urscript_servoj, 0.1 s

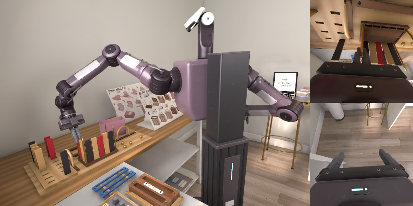R joints -49 31 12 126 25 -60 51, 322 -478 -6, 40 -55 -73, -81 -59 0, 110. L joints 124 33 110 86 46 55 -10, 188 633 134, -37 -20 -91, 48 -88 0, 5. Torso joints 663. Base. Camera -721 499 542, 92 -28 -27, -31 -95 -6
servoj([-0.8552, 0.5438, 0.2080, 2.2030, 0.4319, -1.0519, 0.8861]) # right
rq_move(0) # right
servoj([2.1677, 0.5802, 1.9272, 1.5037, 0.8088, 0.9607, -0.1695]) # left
rq_move(244) # left
set_torso([0.663])
set_base([0.000, 0.000, 0.0000])

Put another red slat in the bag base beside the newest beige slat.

servoj([-0.8556, 0.5442, 0.2076, 2.2034, 0.4328, -1.0522, 0.8858]) # right
servoj([2.1680, 0.5790, 1.9259, 1.5053, 0.8092, 0.9611, -0.1702]) # left
rq_move(220) # left
set_base([0.000, 0.000, 0.0001])
